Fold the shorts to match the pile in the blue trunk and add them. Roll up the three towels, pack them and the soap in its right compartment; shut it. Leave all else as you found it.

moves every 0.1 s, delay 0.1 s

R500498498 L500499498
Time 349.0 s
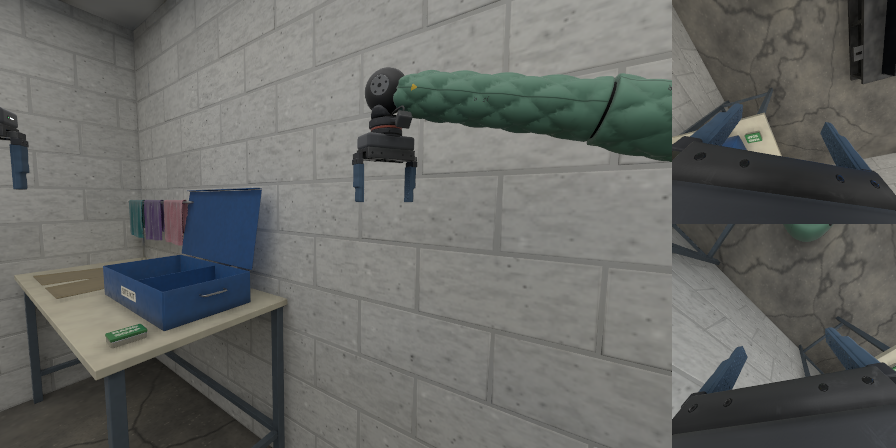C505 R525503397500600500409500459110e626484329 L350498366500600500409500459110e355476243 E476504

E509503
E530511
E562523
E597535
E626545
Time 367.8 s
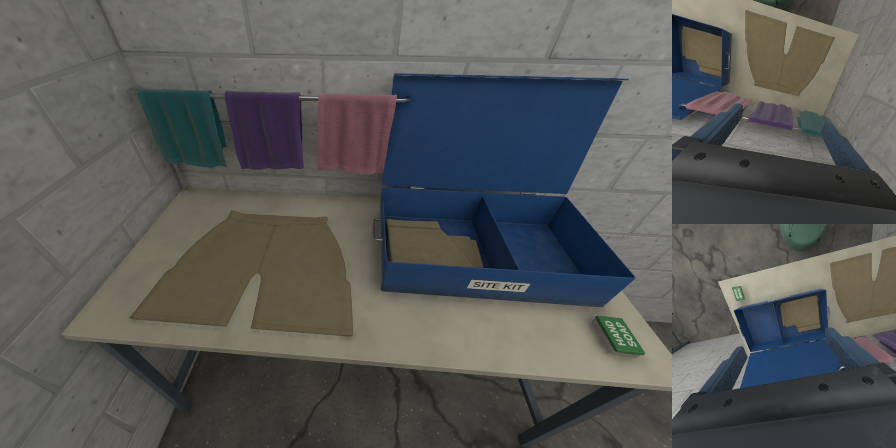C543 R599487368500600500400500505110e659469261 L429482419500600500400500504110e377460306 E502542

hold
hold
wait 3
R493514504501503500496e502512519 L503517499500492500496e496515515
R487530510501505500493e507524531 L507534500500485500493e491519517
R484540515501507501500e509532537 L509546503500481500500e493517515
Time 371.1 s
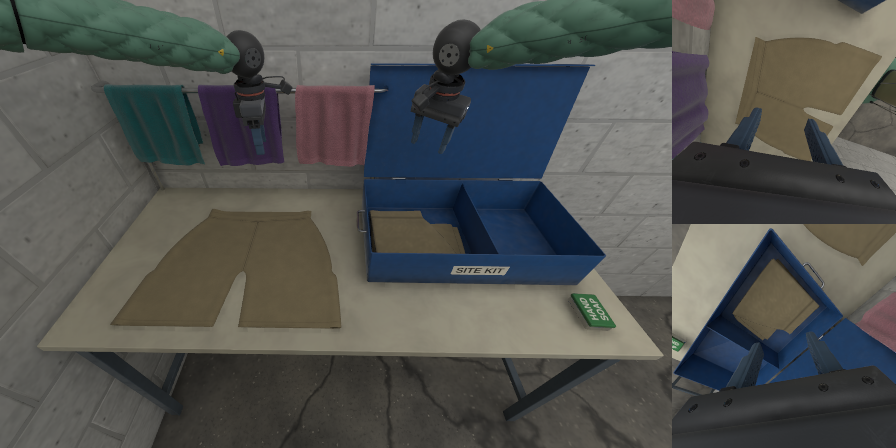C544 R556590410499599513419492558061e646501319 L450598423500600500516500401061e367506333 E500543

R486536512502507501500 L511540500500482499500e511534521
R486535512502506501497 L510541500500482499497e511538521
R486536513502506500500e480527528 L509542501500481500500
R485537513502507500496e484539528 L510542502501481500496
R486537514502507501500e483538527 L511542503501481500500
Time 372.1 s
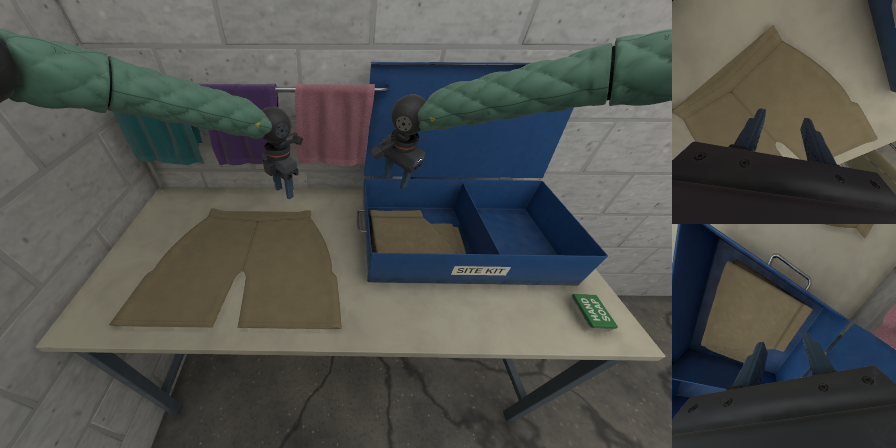C544 R543624422500598517432487572050e633519336 L460637424500600500567500426050e377523344 E500543

hold
R499499500500500500500
R500500500 L500500501
B500499506
B499497516
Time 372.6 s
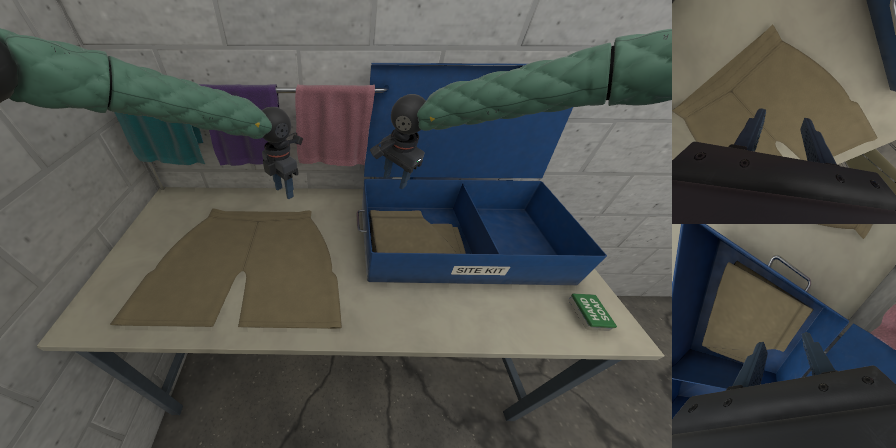C544 R543624423500598517433487573050e633519337 L460636425500600500567500426050e378524345 E500543

B499494528
B498491538
B498489549
B498487558
B498486568
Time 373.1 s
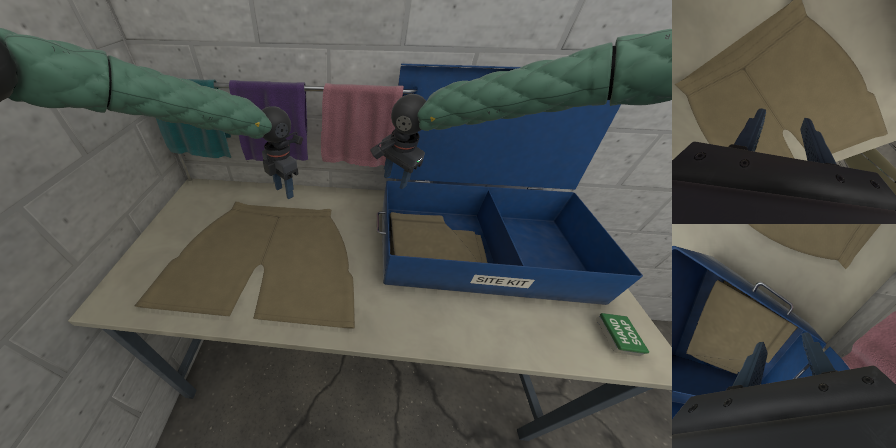C544 R543624423500598518433487573050e633519337 L460636425500600500567500426050e377523345 E500543

B497484574
B497483579
B497482583
B497483582
B497483582
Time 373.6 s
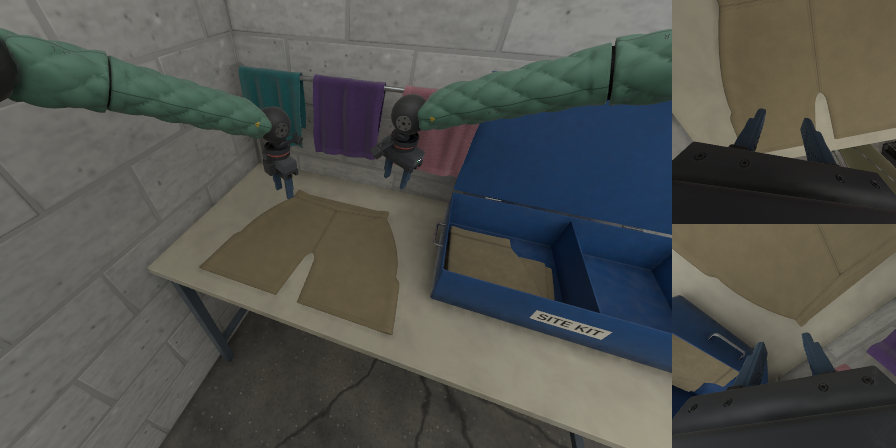C544 R543624423500598517433487573050e633519336 L460636425500600500567500426050e377523345 E500543

B497483579
B497483577
B497485568
B498487563
B498489553
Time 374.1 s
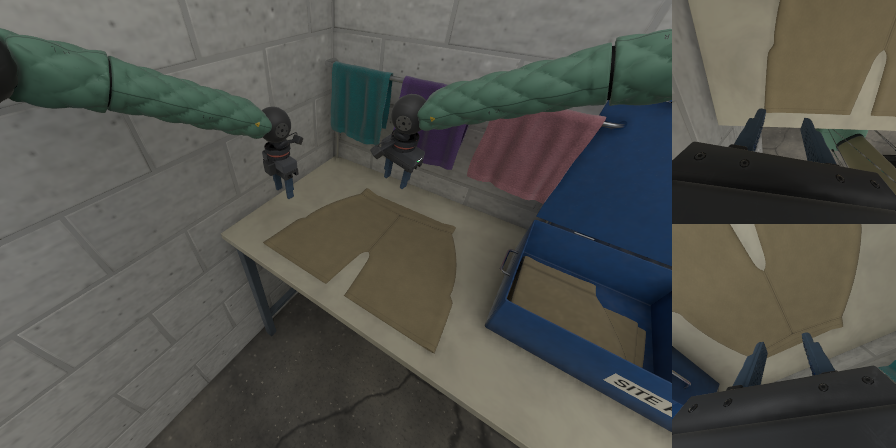C544 R543624423500598517433487573050e633519337 L460636425500600500567500426050e378523345 E500543

B498491543
B498493532
B499496520
hold
hold
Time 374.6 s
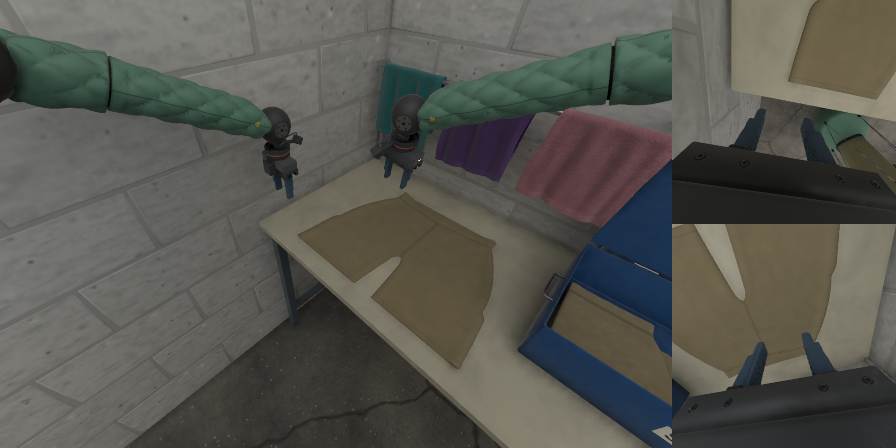C544 R543624423500598517433487573050e633519337 L460636425500600500567500426050e378524345 E500543

hold
hold
hold
R500500500 L500500498
R505509511500500499500 L504506499
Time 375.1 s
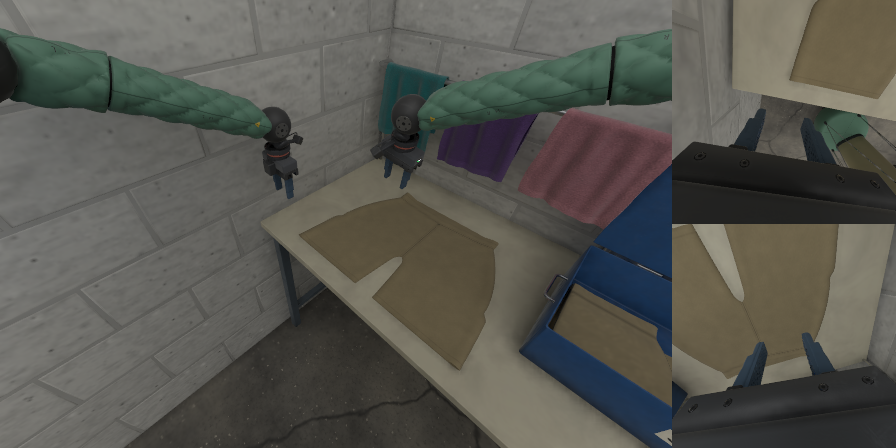C544 R543624423500598517433487573050e633519337 L460636425500600500567500426050e377523345 E500543

R511520523499500498500 L509514499e510525511
R514526530499500498500 L511518500e509533512
R514526532499500498500 L510520501500499500500e510530511
R513526531500500498500 L511518500e514524511
R514525530500500498500 L511517499
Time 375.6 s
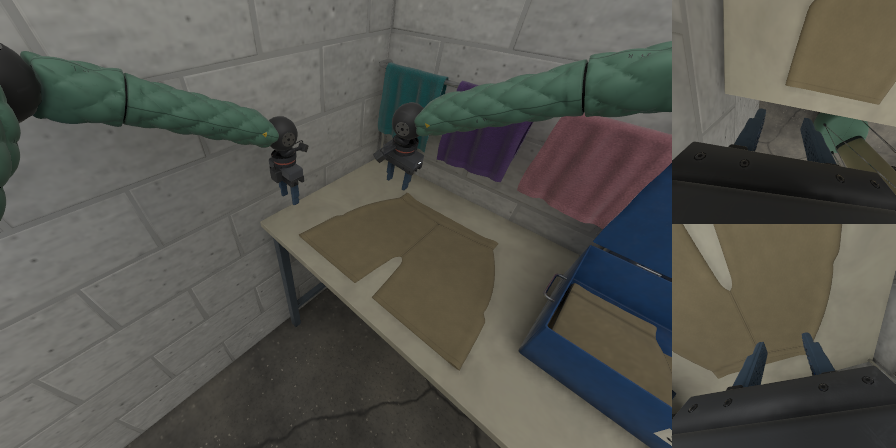C544 R548634434503599516432490573050e628527342 L464644425500600500567500426050e379531348 E500543

R515524529500500497500 L512518498
R514524529 L511517499
R514525530499500498500 L511518499500499500500
R514526531499499498500e469533519 L510519500
R513525531500499497500e467535519 L511518500
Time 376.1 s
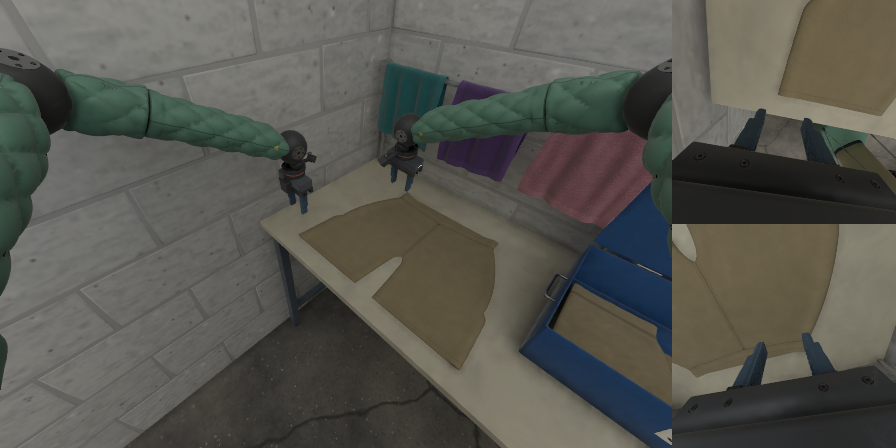C544 R556647451506599514432494573050e621538348 L470653426500600500568500427050e385537351 E500543

R513524530500500497500e466538518 L510517499
R513525529500500497500e464541517 L511518499501499500500
R513525530500500498500e459543517 L511518499
R512525527500500498500e459545514 L510518499
R511525523500500498500 L508520499
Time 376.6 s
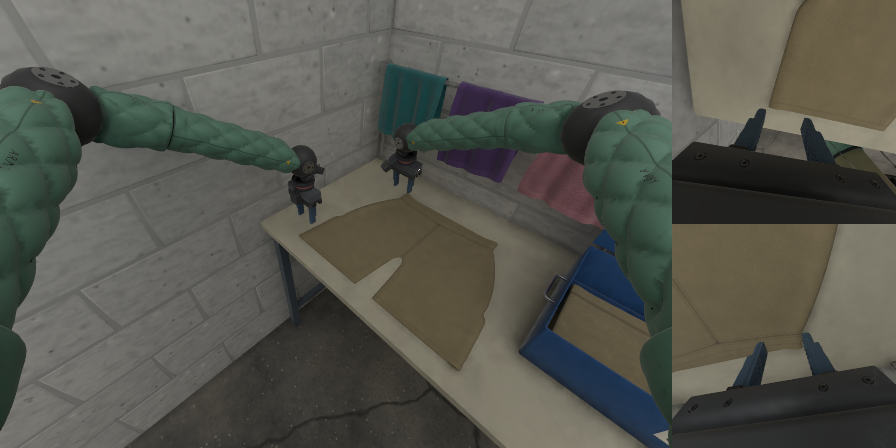C544 R563662467510599512431498573050e608553354 L476664426500600500569500428050e391544354 E500543

R508524517 L506521500
R507525511 L503524500
R506526506 L501526498
R503524502 L500524499
R501514500 L500515499
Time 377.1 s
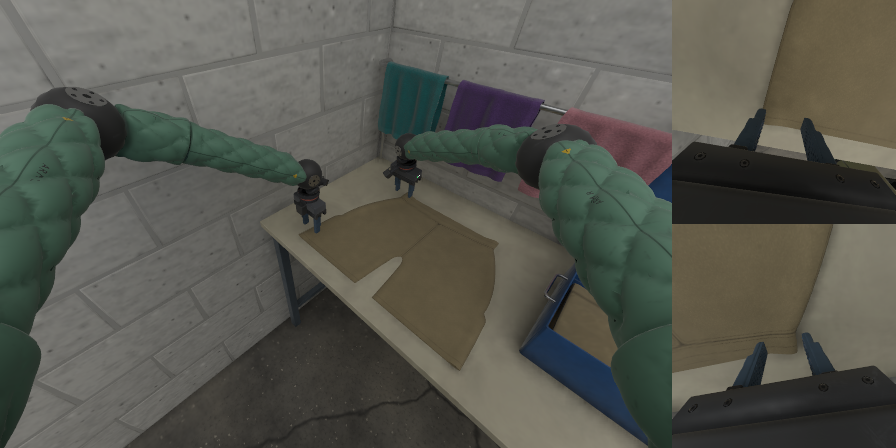C544 R568676476512599512431500573050e597567357 L478676426500600500569500428050e396552356 E500543

L500504499
R500497498500500499500 Le510507503
hold
hold
hold
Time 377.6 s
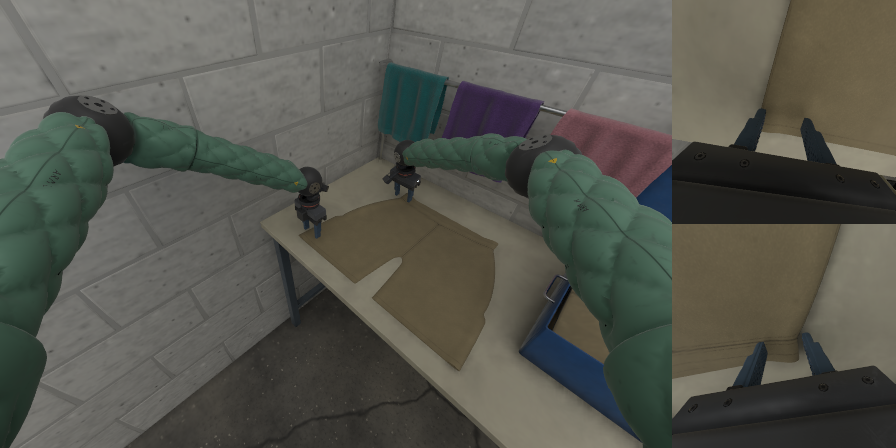C544 R568681476513599511431500573050e595571357 L479681426500600500569500427050e397554357 E500543

hold
L499498499
L498497498
hold
hold
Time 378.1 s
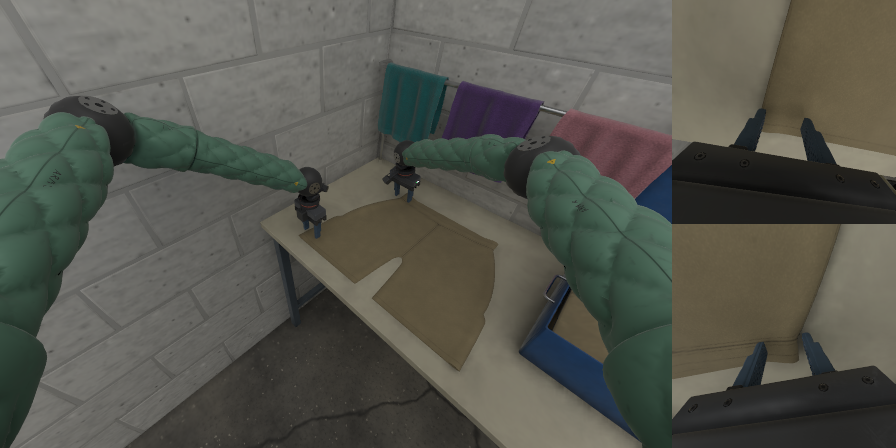C544 R568682476513599511431500573050e595572357 L478681426500600500569500428050e397554356 E500543

hold
hold
R501501497 L500503499
R502505496 L500507500
R503508495 L500510500
R502507495 L500509500
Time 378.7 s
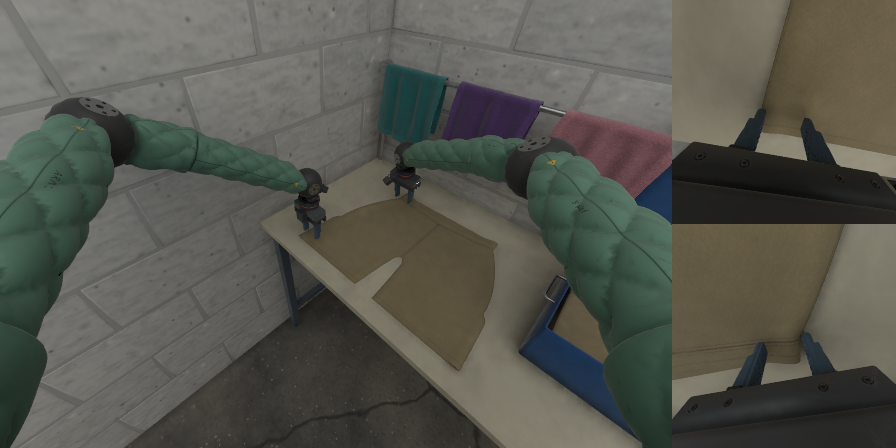C544 R569683476513599511431500573050e595572357 L478683426500600500569500428050e397555357 E500543

R501504496 L500507499
R500501497 L500504498
R500500497 L500502498
R500502497 L500502499
R500503498 L500503499
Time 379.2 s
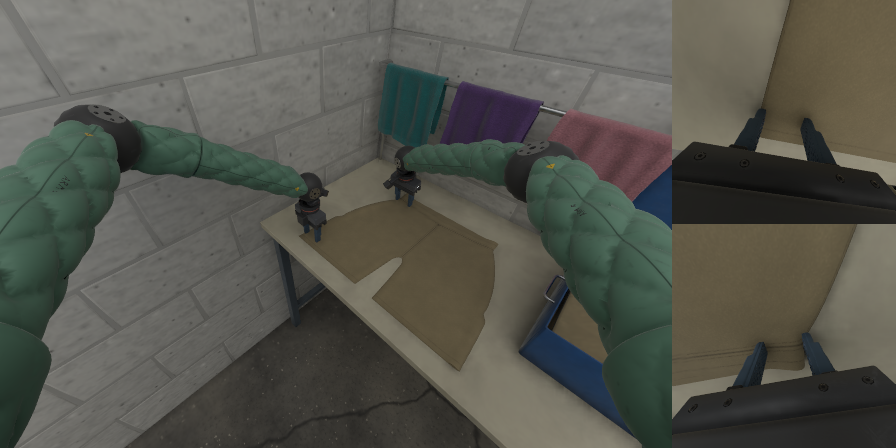C544 R569686475513599512431500573050e595574357 L478686426500600500569500428050e398558357 E500543

R500504498 L500504499
hold
hold
R500503498500500500494 L500504499500500500494
R500503498500500500490 L500503499500500500490
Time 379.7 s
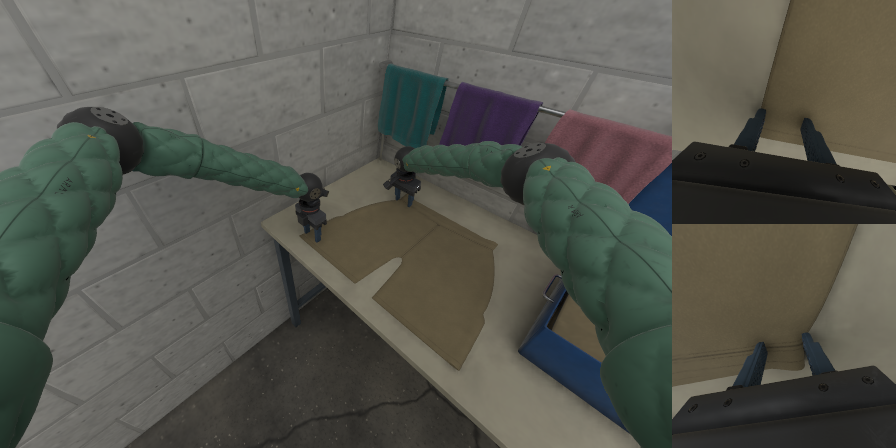C544 R569686476513598512431500573050e594575358 L479687427500600500569500427050e399559358 E500543

R500502498
R500501498501500500494 L499503498501500501493
hold
R500501498500500500494 L499503498500500500495
hold
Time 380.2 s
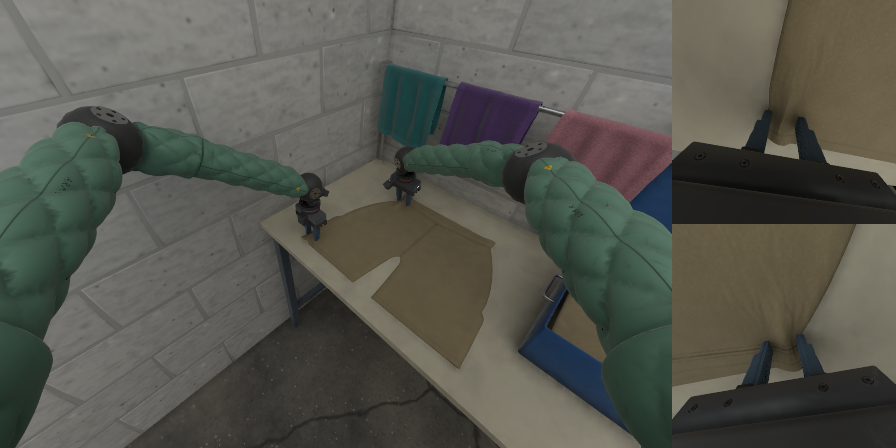C544 R569686475513598512431500573035e595575358 L479686427500600500569500427034e399559358 E500543

hold
R500501498501500500495 L498502499501499501495
hold
hold
hold
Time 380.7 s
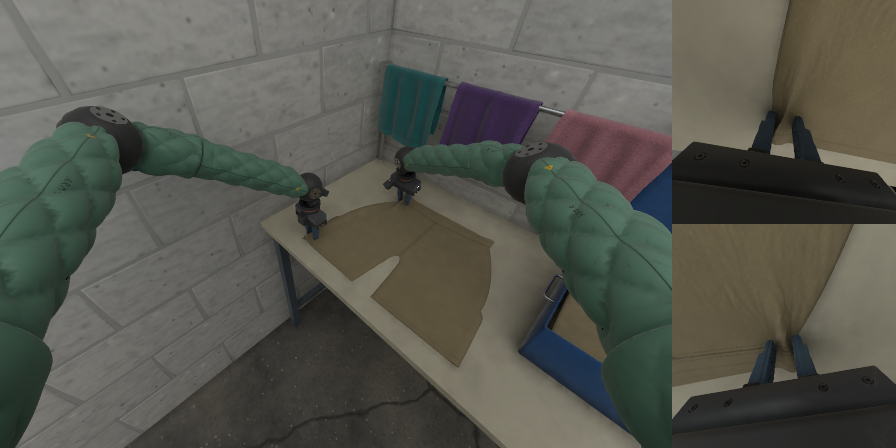C544 R569686475513598512431500573024e595575358 L479686427500600500569500428024e399559358 E500543

R500501498500500500495 L498503498500500500494
hold
hold
hold
R500501498500500500494 L498503499500500501495
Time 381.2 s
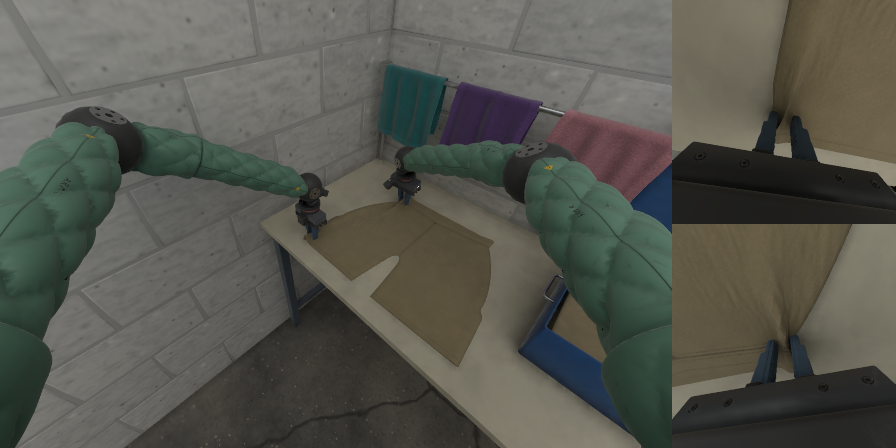C544 R569686475512599512431500573020e595575358 L479686427501600500569500428019e398559358 E500543

hold
hold
hold
R500501498501500500495 L498503498500500500494
hold
L499503498
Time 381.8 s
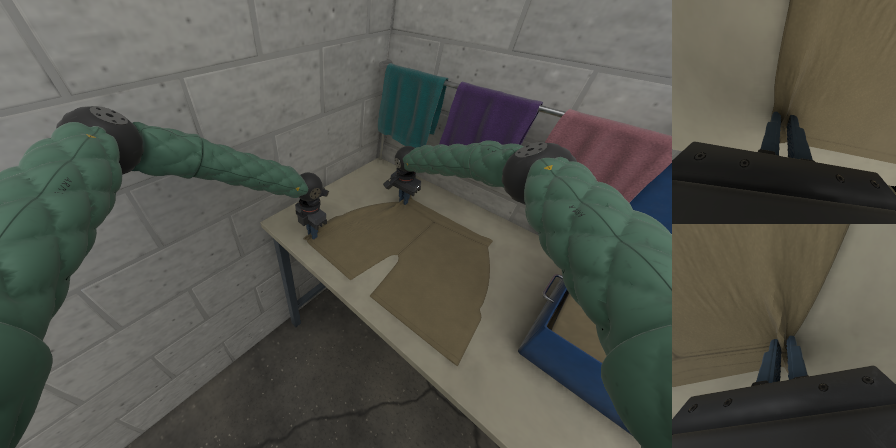C544 R569686475512599512431500573011e595575358 L479686427501600500569500428011e398559358 E500543

hold
R500502498500500499497 L498503498500500501496
hold
hold
hold
R500502498500500500495
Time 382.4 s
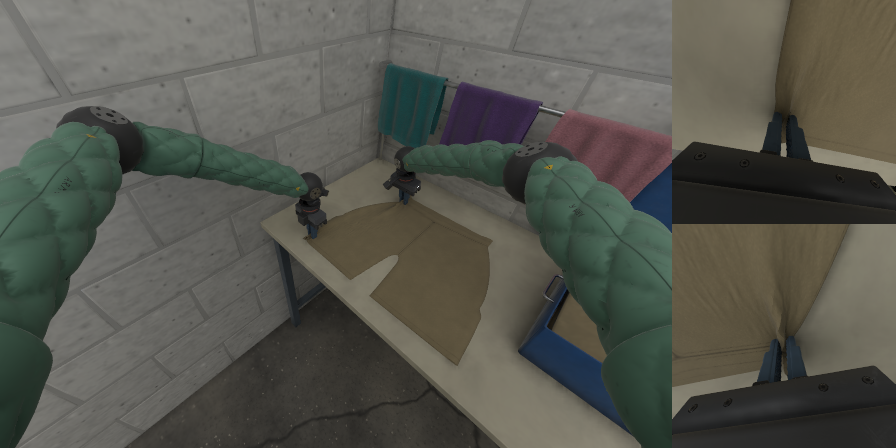C544 R569686475513598512431500573009e595575358 L479686427500600500569500428008e399559358 E500543

R500502498500500500495
hold
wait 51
R499498498 L499496498
R499494498 L500489499
R500491497 L500484498
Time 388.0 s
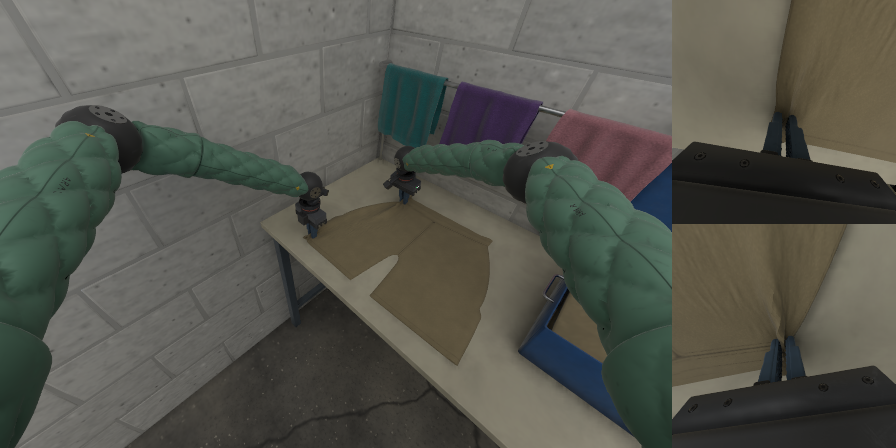C544 R569685475513598512431500573007e595574358 L479685427500600500569500428006e399558358 E500543

R500488497 L501481497
R501483497 L502476495
R502481496 L503473494
R504482495 L504472493
R503483495 L506473493
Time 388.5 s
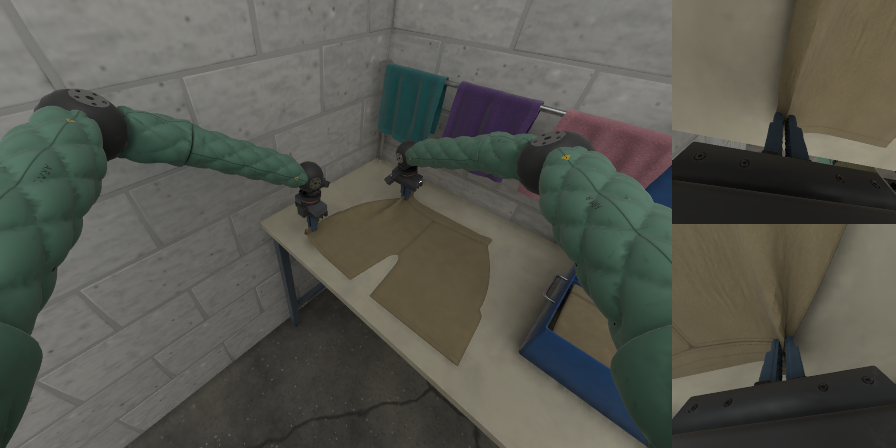C544 R570679473513598512431500573007e599569356 L480675425500600500569500428006e396551356 E500543

R505483495 L508474491e507492502
R505484494 L508474490e506490501
R506484493502500501500 L510476488501501501500
R505484492503500503500 L511475487503500502500
R507485491503500503500e507498497 L512476486503500503500
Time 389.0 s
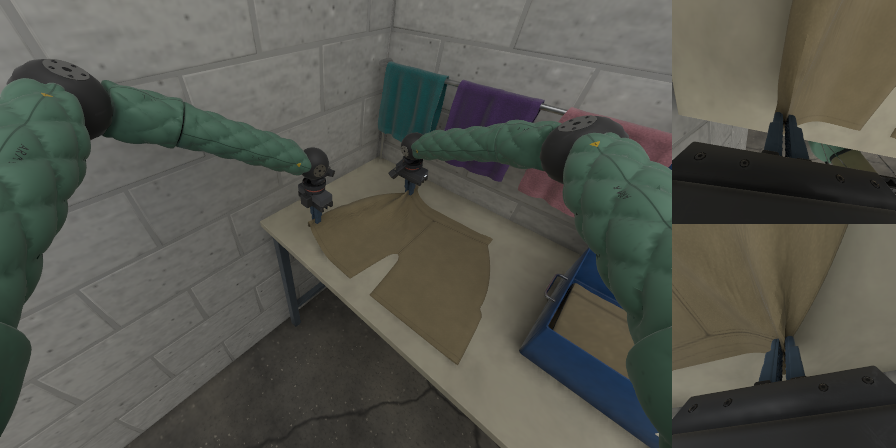C544 R572671471512598513431498573007e606562355 L484661420499600501569501427006e395541355 E500543

R507485490503500503500 L513477485503500504500
R508486490504500503500 L514479484503500504500
R509486490504500504500 L514480482504500504500
R509487490504500504500 L515480482504500504500
R509487489504500504500 L516481481504500504500
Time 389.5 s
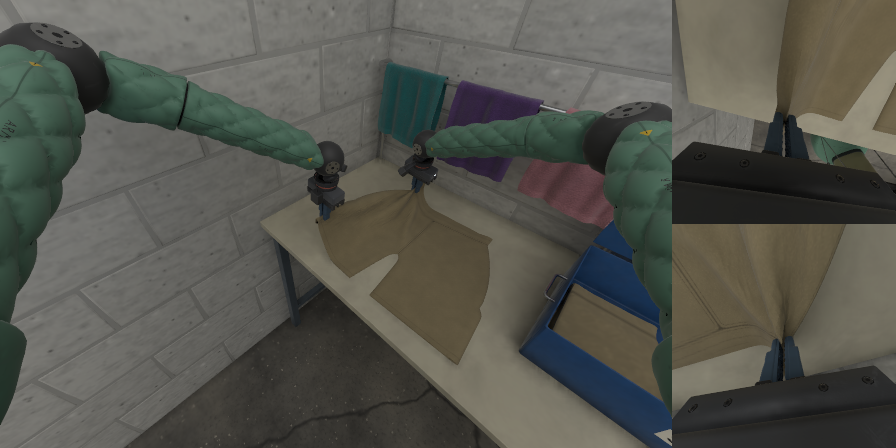C544 R576665467505598520432489572005e618554350 L491651413493599508569511428006e399530355 E500543

R509487488504500503500 L517482480503500503500
R509488488503500503500 L517483479503500503500e522488503
R510490487503500503500 L518484478504500504500e525488503
R510490487504500504500 L520485478504500504500e525489503
R511491486504500504500 L520487477503500504500
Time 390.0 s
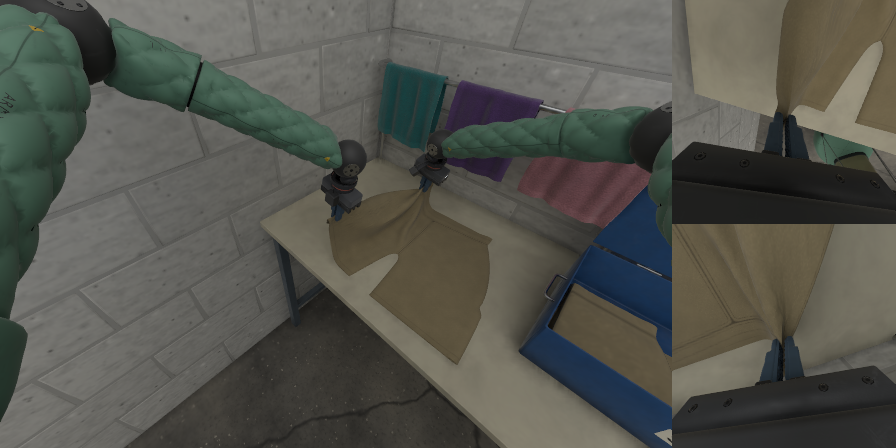C544 R581660461500597526433481571005e630550344 L501643403486598515568520429006e407519355 E500543

R511491486504500503500 L520487477503500503500
R511493486504500503500 L521489475504500503500
R511493486504500504500 L521490475504500503500
R512493486504500504500 L522492475504500504500
R512494486504500503500 L521494475504500504500
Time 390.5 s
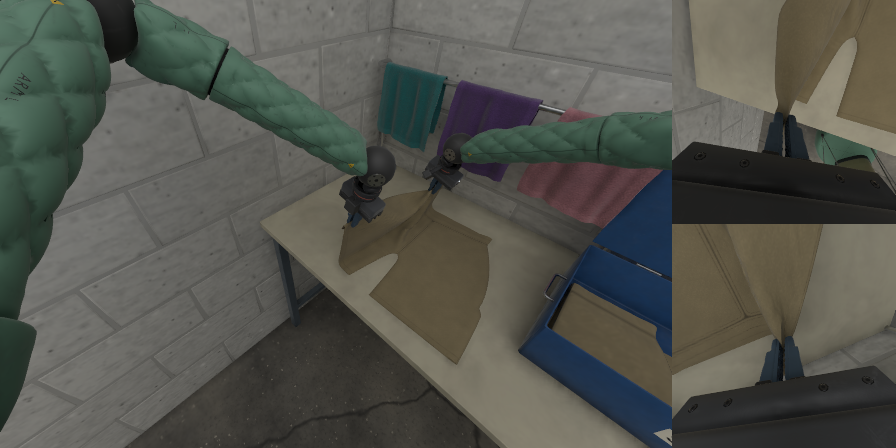C544 R587657455493594533434471570005e642547335 L512637391480596521566529431006e419512356 E500543

R511495485504500503500 L522495475503500504500
R512496485503500503500e512505490 L521496475503500503500e535499502
R512497485503500504500e511506491 L522497475504500503500
R511498485504500504500 L521499475504500503500
R512499485504500504500 L522501474504500504500
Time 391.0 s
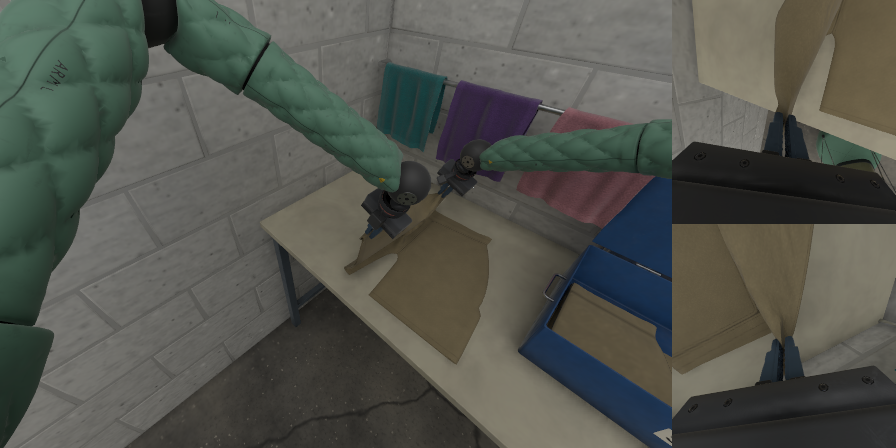C544 R593656448487592538436463567005e652546327 L523636379474593527564537433005e435508355 E500543

R512500485504500503500 L522502475504500504500
R511500486504500503500 L521503476503500503500
R511501486504500503500 L521504476503500503500
R511502486504500504500 L521505475504500503500
R511503485504500504500 L521506475504500504500
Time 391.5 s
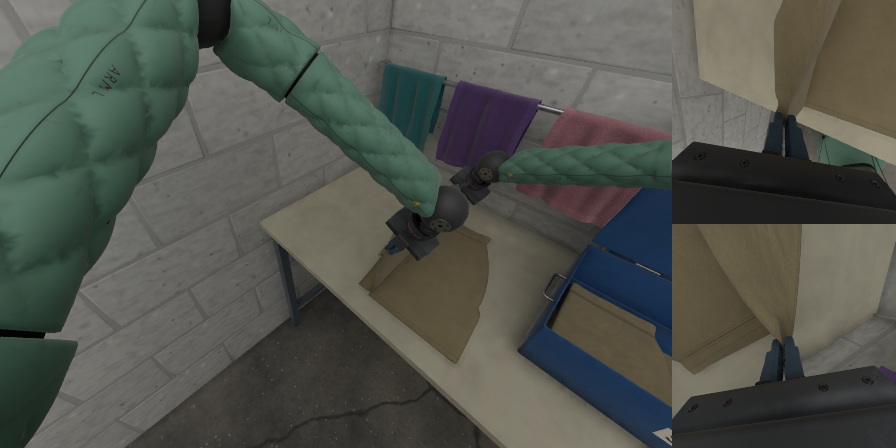C544 R600657442482588545439454565005e661548317 L534638367469589533561546435005e452508355 E500543

R511504486504500503500 L520508476504500504500e537517499
R510503487504500503500 L520510477504500504500e529530504
R510504487504500503500 L518512478504500503500e520540508
R509505488504500504500 L517512479504500503500e516545509
R508507488504500504500 L516513480503500503500e520544506
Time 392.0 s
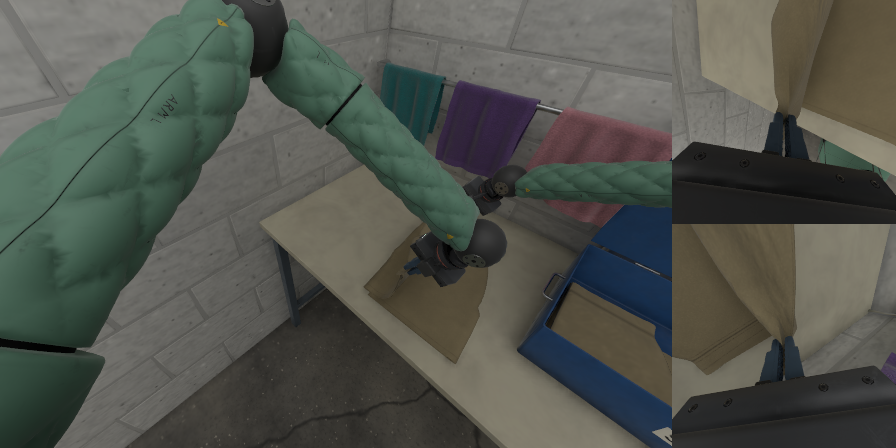C544 R605660435476583550442446561005e667551309 L545644356463584539558554439005e467517356 E500543

R508507488504500503500 L516514481503500504500e519546505
R509507488504500503500 L516515481504500504500e520546503
R508507489504500504500 L515517481504500503500e518549502
R507508489504500504500 L514517483504500503500e522540498
R506509490504500503500 L513518484504500503500e527528494
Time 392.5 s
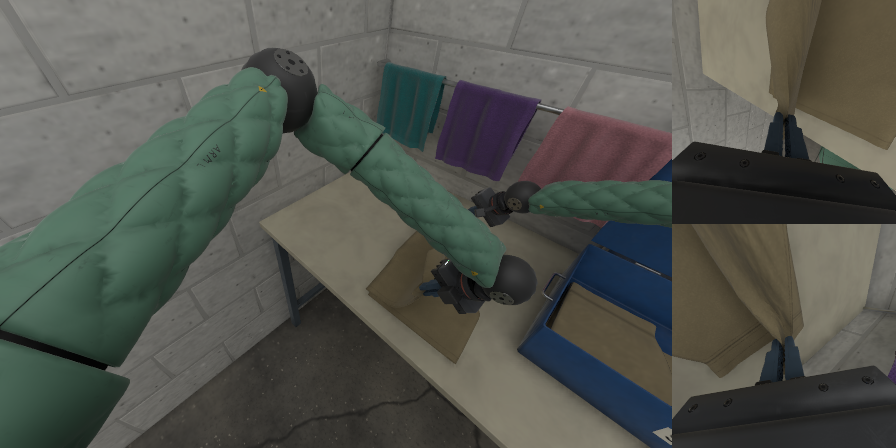C544 R610665430471578556446439557005e673555301 L554652347458579544555561443005e475538358 E500543

R505510491504500503500e503522493 L512518485504500504500e530521491
R505509491503500503500e503522494 L511518487504500503500e528524492
R504512491502500502500 L509521487503500502500e517533495
R503510493e497509505 L508522489e508541497
R501511494e496509505 L506522491e506537498
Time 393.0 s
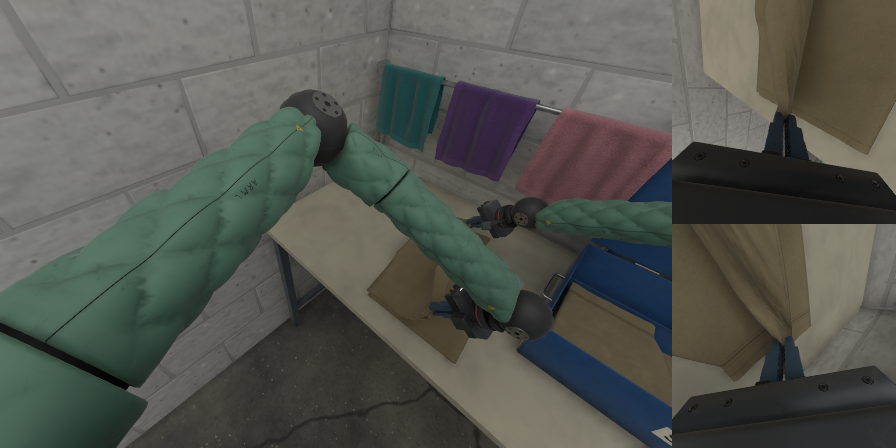C544 R613671427467573559449433554005e675562296 L559663340454574549551567447005e487551355 E500543

R501510494 L505520492
R500505495 L504511494
L501504496
hold
hold
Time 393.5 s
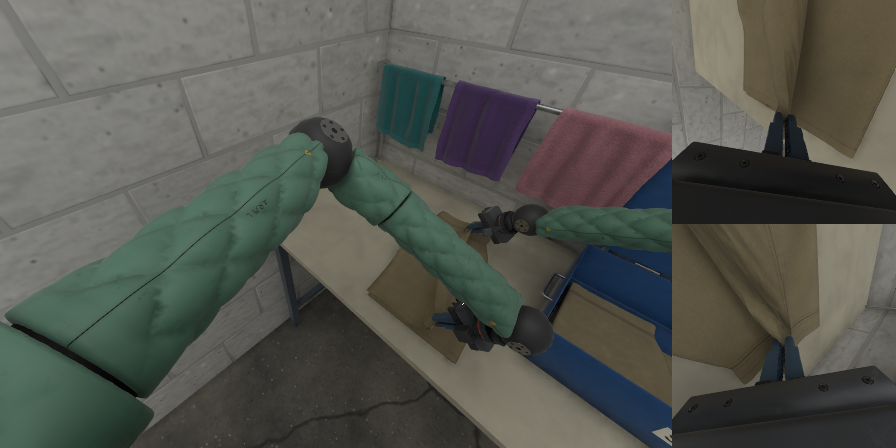C544 R615675425467573559448433554005e676564295 L562670338454574549551567447005e490561354 E500543

hold
hold
hold
hold
hold
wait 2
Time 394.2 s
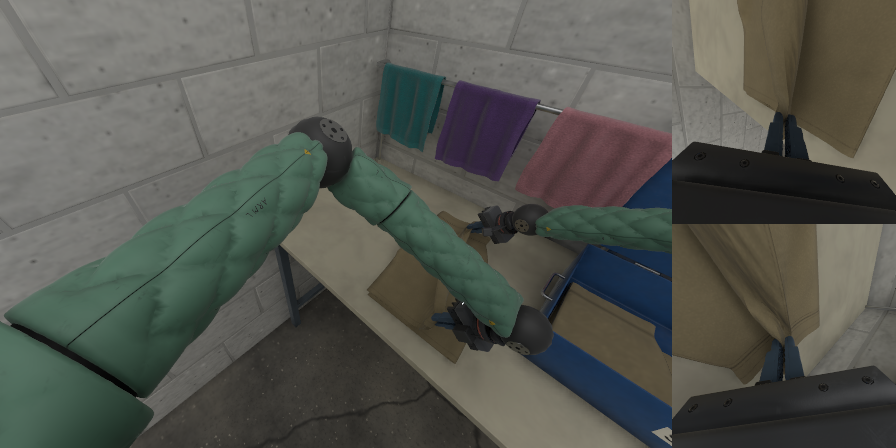C544 R615675425467573559448433554005e676564295 L562670338454574549551567446005e489561354 E500543

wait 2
R498500497 L501503496
R498502496 L502507494
R498504495 L503509492e506519496
R498504495 L503508492e502524497
R497503495 L502509492e501526497
R497503495 L502509493e500525497
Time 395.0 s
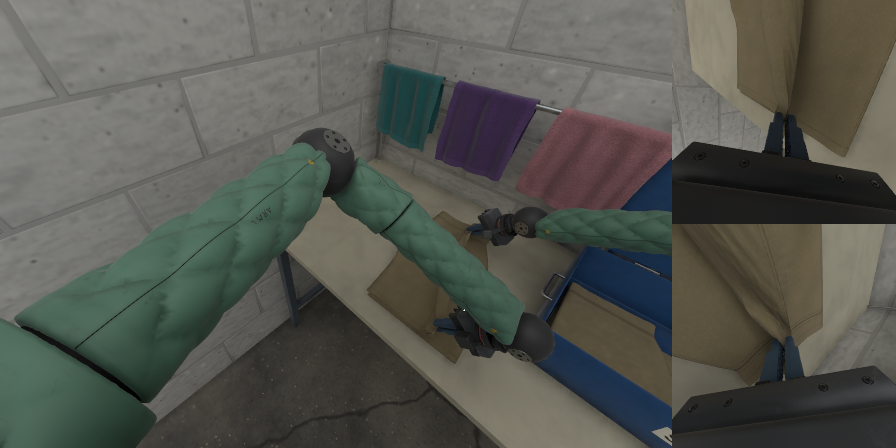C544 R615677424467573559448433554005e676565295 L563674336454574549551567447005e490567353 E500543

R497503495 L502509493
R498503495 L503508492
R498503495 L503508492
R498503495500500500510 L502508492500500500504
R497501496500500500504 L501505494
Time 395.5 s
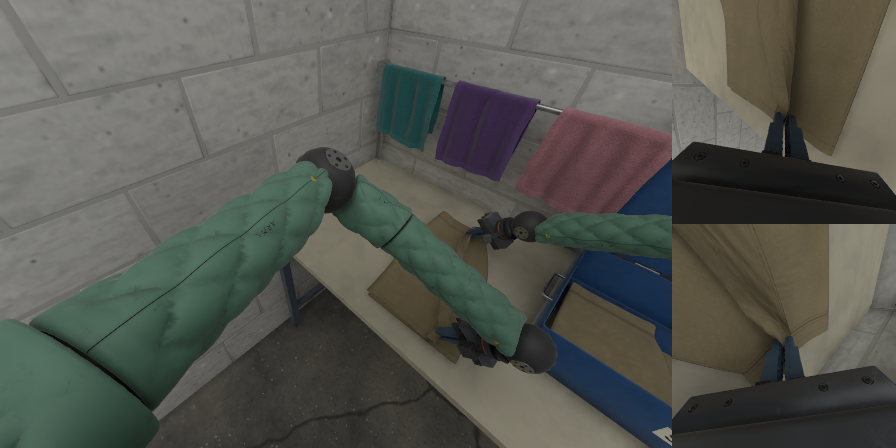C544 R615680423467573559448433554005e676566295 L565679332454574549551567447005e492574351 E500543

R497498497500501500506 L500500497500500500512
hold
R497497498500500500515 L499497499500500500509
R497497498 L499497499
R497496498501500500508 L499497499500500500509
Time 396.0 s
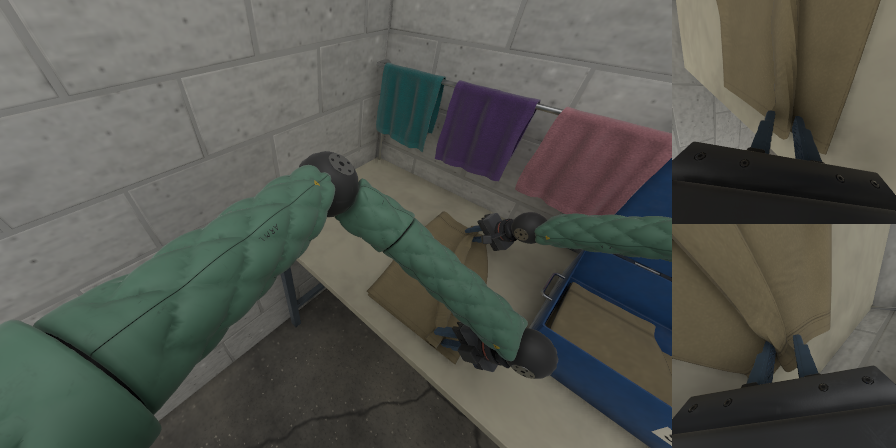C544 R616680423467573559449433554027e676566295 L566680331454574549551567447026e493575351 E500543

L499497499
hold
R496497497
hold
hold
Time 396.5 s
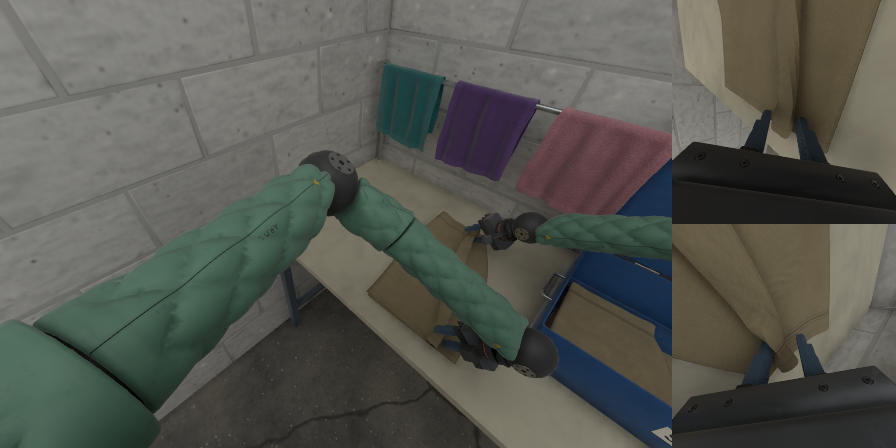C544 R615680423466573560449433554035e676566294 L566680331454574549551567446035e492575351 E500543

hold
hold
R498491496495500496500 L501491499496500496500
R498483494490499492500 L504483499492500492500
R496479493488499491500 L503481501490500490500
R493483493488499491494 L501485502489500489493
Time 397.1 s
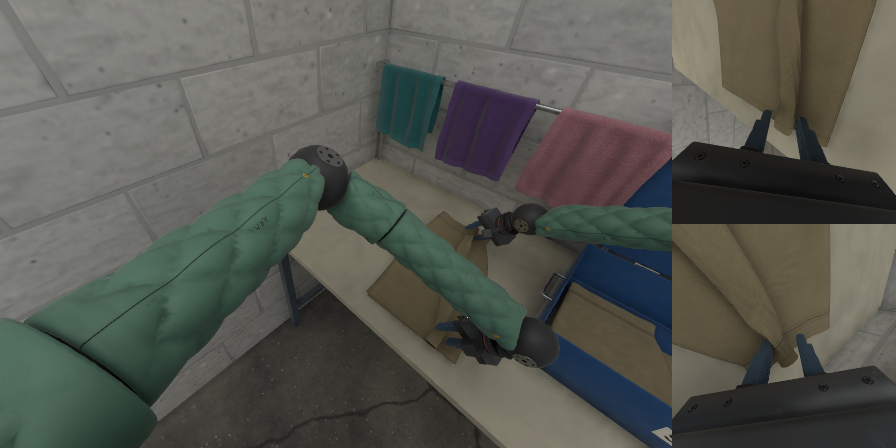C544 R615676422471580553444441559035e676563295 L567676331459581543556559442035e488573353 E500543

R490489493488499492500e488490521 L499490507489500489500
R487494494487498492488e484492527 L497494512489500490487
R484499494487499492500e481493530 L495499516490500490500
R482501494487499492493 L493502518490500490481
R481501493486499493500 L492501519490500490500
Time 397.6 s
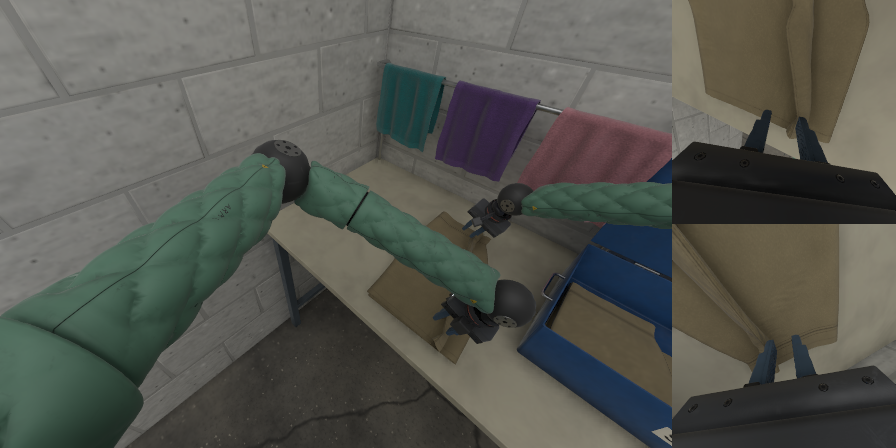C544 R610673419483593533436464568016e672557303 L566673337475593526565536433029e471574359 E500543

R481502493486499493494 L492503517490500490491
R480501493487499493500 L492502518489500489500
R481501494488499492497 L493502517490500490500
R483502494488499493500 L493503517491500491500
R485503495490499494500 L494504514492500492500
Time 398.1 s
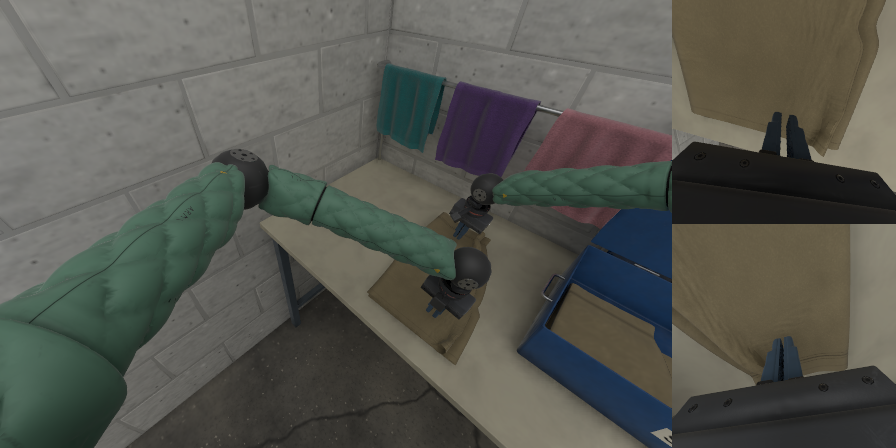C544 R601675416495599510432489572003e662554316 L563676346492599508569511428009e450580361 E500543

R490507496493500496500 L496506509494500494500
R493509497495500497500 L498509505496500496503
R496511498 L498511502499500498503
R498511499e488511512 L498512500500500499503
R499511499e489511511 L498511499500500500495
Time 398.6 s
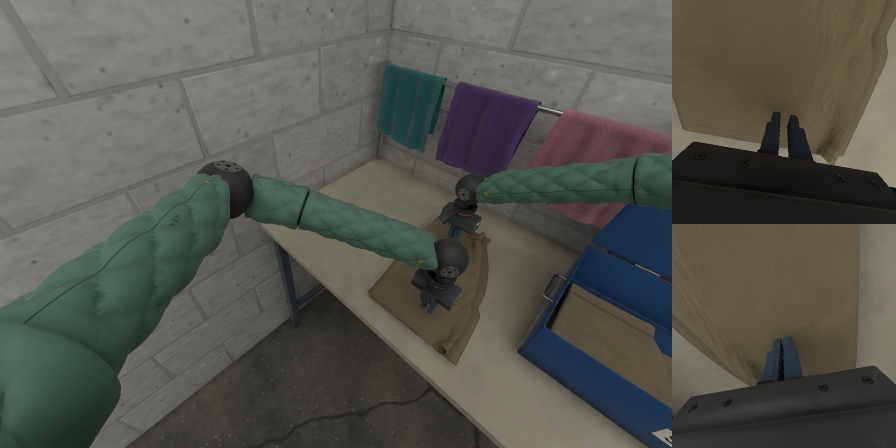C544 R597680415500600500431500573003e655556323 L562680351500600500569500428012e442586360 E500543

R499509499e490511510 L499510499
R499504500 L499505499
R500502499 L500504498
R504500494 L503500495
R509499490e506512493 L507499490
